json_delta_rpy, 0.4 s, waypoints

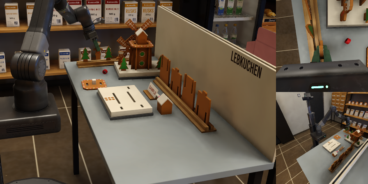R 477 486 113, 37 -2 -93, -5 -100 0, 8. Base. Camera -9 -1570 775, 31 86 -40, 95 -32 4

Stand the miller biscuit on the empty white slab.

{"arm": {"position": {"x": -8.2, "y": -146.6, "z": 11.1}, "rotation": {"roll": 0.0, "pitch": 0.0, "yaw": -20.1}, "grip": 0.08}, "base": {"forward": 0.1, "left": 0.0, "turn_left": 0.0}}
